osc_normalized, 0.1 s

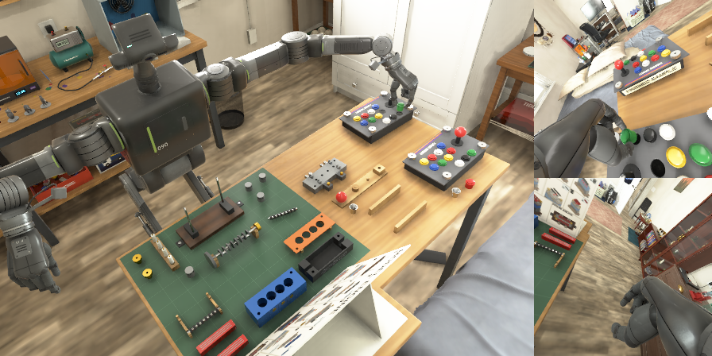R 370 -458 994, 0 0 -100, 95 -30 0, 19, tips 14 23 124, 15 71 126, 6 43 74, -10 41 66, -22 39 60. L 421 741 888, 0 -3 -100, -97 -24 0, 12, tips 15 -28 124, 15 -66 125, 6 -44 68, -10 -40 60, -21 -40 55. Base. Camera 1084 -319 1735, -59 39 -70, 63 77 -10

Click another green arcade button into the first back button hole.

[0.000, 0.000, 0.000, 0.000, 0.000, 0.000, 0.61, 0.000, 0.000, 0.000, 0.000, 0.000, 0.000, 0.000, 0.000, 0.000, 0.000, 0.000, 0.000, 0.000, 0.000, 0.000, 0.002, -0.008, 0.005, 0.106, 0.022, -0.001, 1.00, 0.000, 0.000, 0.000, 0.000, 0.000, 0.000, 0.000, -0.003, -0.009, 0.000, 0.000, 0.000, 0.000, 0.000, 0.000, 0.000, 0.000, 0.000]
